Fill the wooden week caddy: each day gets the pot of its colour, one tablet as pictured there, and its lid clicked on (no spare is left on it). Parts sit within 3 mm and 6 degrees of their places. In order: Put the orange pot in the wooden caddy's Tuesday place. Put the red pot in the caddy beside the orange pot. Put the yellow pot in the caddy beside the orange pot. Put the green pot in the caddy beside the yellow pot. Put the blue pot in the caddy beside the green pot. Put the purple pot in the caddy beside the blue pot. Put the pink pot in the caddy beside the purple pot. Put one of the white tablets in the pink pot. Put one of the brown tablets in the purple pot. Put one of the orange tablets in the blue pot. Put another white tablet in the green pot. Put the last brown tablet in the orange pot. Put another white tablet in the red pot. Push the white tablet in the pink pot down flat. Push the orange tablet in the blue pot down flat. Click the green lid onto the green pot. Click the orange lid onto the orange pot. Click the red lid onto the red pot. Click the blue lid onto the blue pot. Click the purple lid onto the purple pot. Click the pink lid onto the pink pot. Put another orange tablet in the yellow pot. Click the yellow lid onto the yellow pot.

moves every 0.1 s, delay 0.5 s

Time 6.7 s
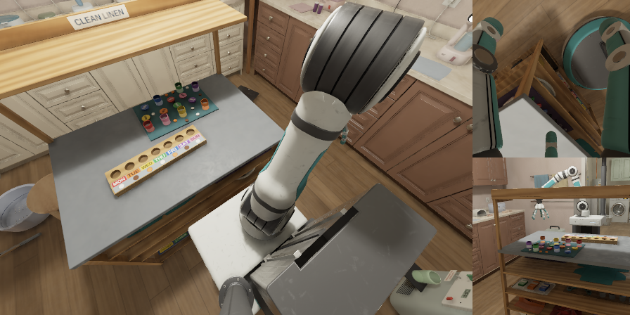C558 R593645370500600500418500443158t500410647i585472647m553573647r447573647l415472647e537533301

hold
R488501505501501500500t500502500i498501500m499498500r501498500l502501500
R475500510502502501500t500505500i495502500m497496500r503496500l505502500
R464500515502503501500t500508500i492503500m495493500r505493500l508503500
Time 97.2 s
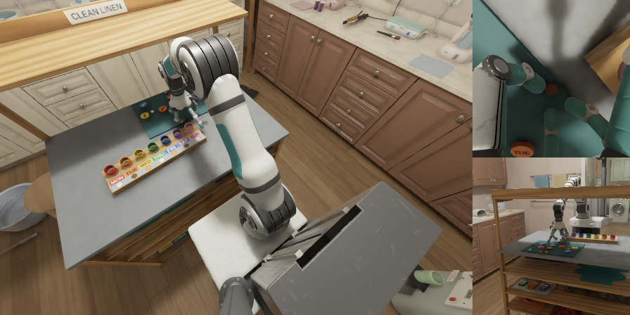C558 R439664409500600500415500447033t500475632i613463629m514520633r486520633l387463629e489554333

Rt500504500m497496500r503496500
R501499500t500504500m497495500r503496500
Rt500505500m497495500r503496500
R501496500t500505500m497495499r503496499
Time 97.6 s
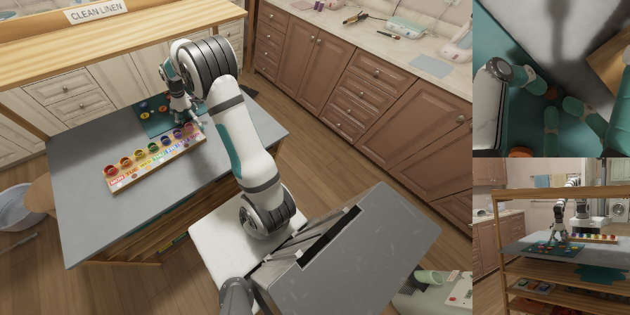C558 R439668408500600500414500448025t500480632i613463629m512517633r488517633l387463629e488555334

R501492499t500500499m499499499r501499499
R503485498500499500500t500502497i497501503m498498497r501498497l503501503
R504478495500499499500i494502505l506502505
R499473488t500504498i494502505r502498498l506502505
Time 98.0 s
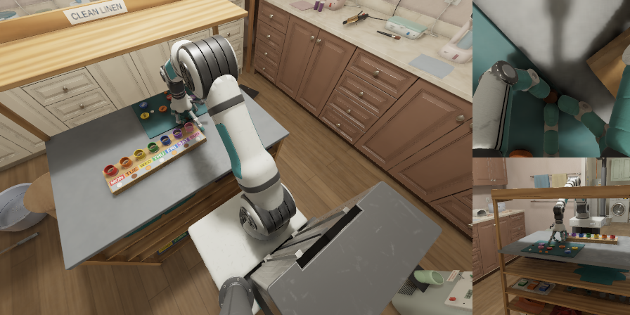C558 R439668408499600500414500448014t500484632i613463629m509512633r491512633l387463629e488555334

R490472480500501499500i494502505r502498499l506502505
R481473473499503498500i494502505l506502505
R474475468499504498500t500503498i494502505l506502505
R467479465500504499500
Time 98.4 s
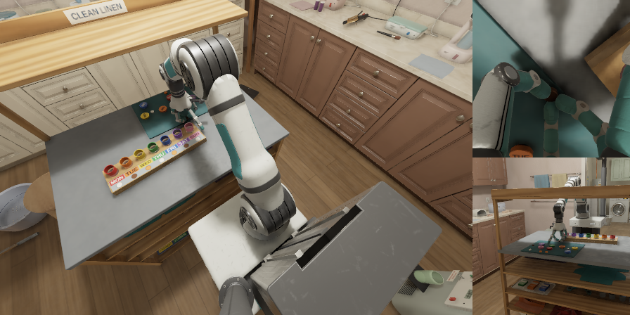C558 R440664408500600500415500447012t500485632i612464630m508511633r492511632l388464630e490552332

R463483463500505500500
R461488462500506500500
R461493461500506500500
R461497460500506501500
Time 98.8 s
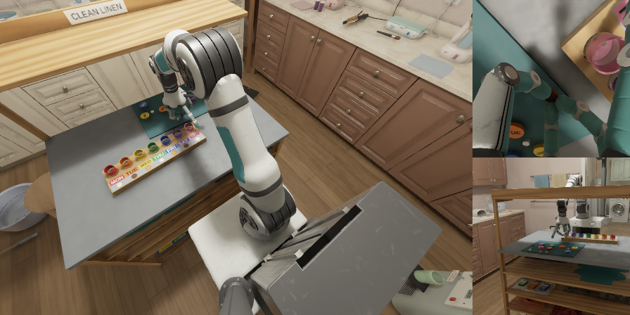C558 R434653399502600500413501450012t500486633i604466637m508511633r492511633l396466636e489548324

R462499459500506502500
R463501458500506502500
R465504457500506501500
R469507457500505501500
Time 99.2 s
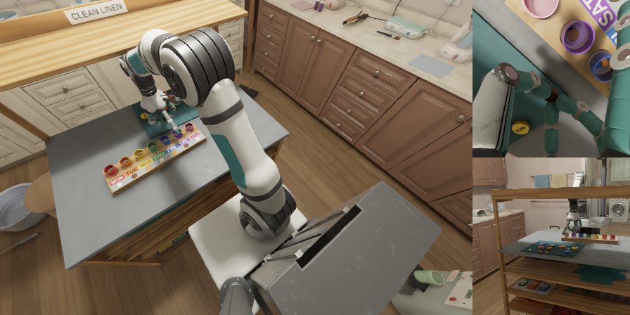C558 R418647383503600500410503457012t500486633i601467639m508511633r492511633l399467639e484546317

R474507458500504502500
R482507460499504502500
R488508463499504501500
R493508469t500503497i500500499r501497498
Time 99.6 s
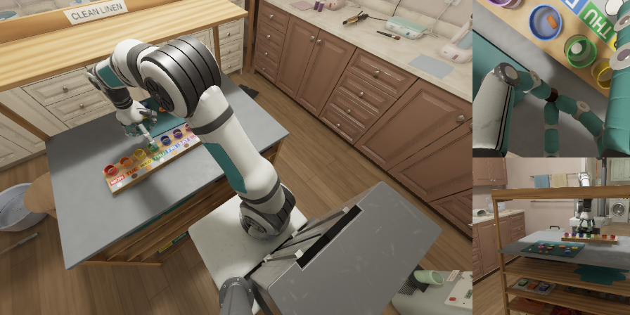C558 R401647366502600501406502465012t500486633i601467639m508511633r492511633l399467639e478547312

R497506476500502501500m499497499
R500503486i499500500
Ri497501502
hold
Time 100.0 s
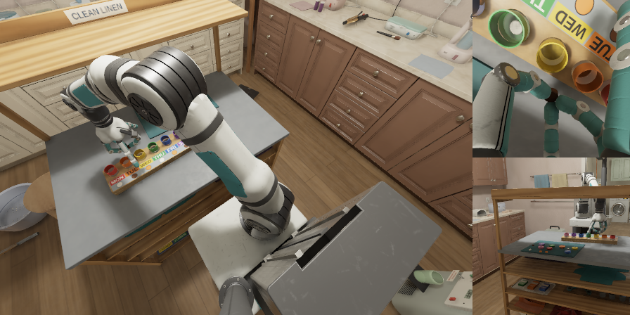C558 R390651348500600500404500471012t500486633i601467639m508511633r492511633l399467639e474548306

hold
hold
R502502500t500502498
R503505500t500501500m500499500r501499500
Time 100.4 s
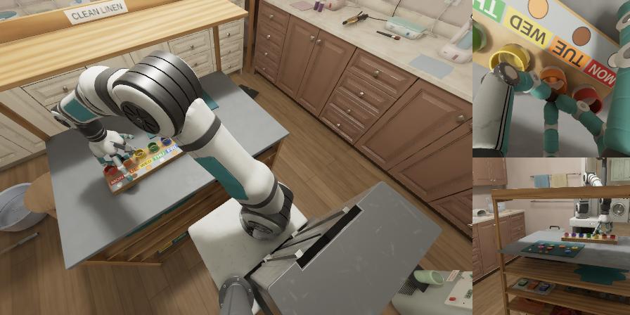C558 R389653340500600501403500474012t500486632i600468639m508511634r492511633l399467639e474547304

R503505500t500499500m500501500r500501500
R501502500i501500500m501501500r499501500
R501500499t500499500
R501499499t500496500i506498496m503504500r497503500l495498496
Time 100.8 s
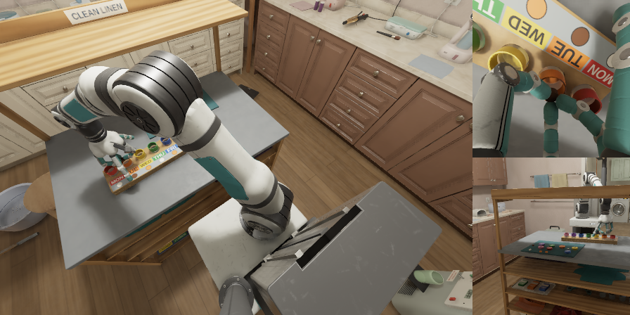C558 R389653340499600500404500474012t500486632i597469641m508511634r492511633l399467639e474547304

R501496500t500493500i509497493m504506499r496506500l492497493
R501493502t500491500i509497493m505508499r495508500l491497493
R501493511500503500500t500494501i509497492l493498494
R500494522500507501500t500497500i507498494r498503500l495499496
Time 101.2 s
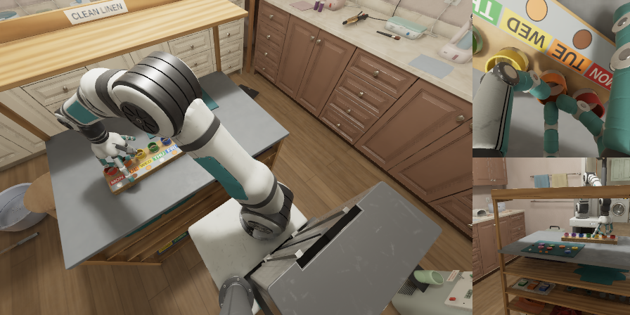C558 R389655340500600500403500474013t500485632i598468641m509511634r491512633l399467639e474547304

R500497534499511501500i505498496
R499498542499513501500
R499500549500515502500
R500502553500516502500
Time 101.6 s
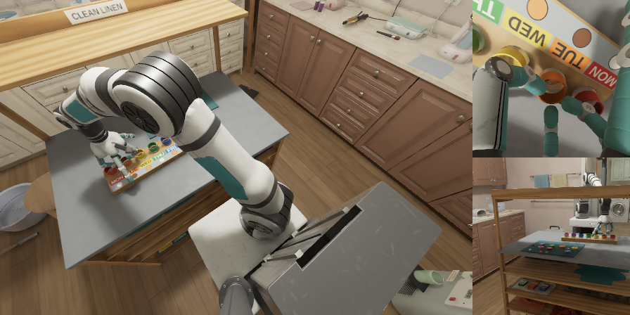C558 R389653342499600500403500475030t500476633i608465634m513519633r486519633l390464632e474547304

R502505555500518502500
R502507556501519502500l500500499
R504509555501518502500
R506511554501517502500
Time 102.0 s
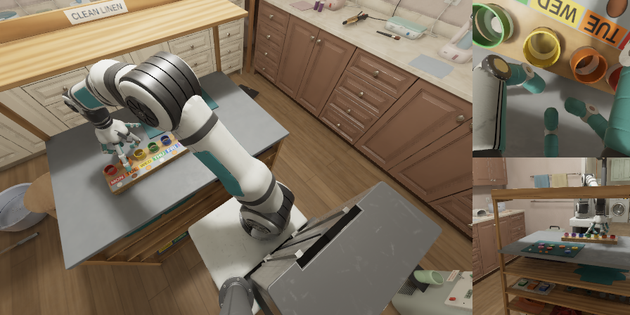C558 R388653359498600499400498494033t500475632i613463629m514520633r486520633l387464630e472552312

R507512555501516502500
R507511555501515501500l498499498
R507509554501514500500l498499498
R506508552501512500500
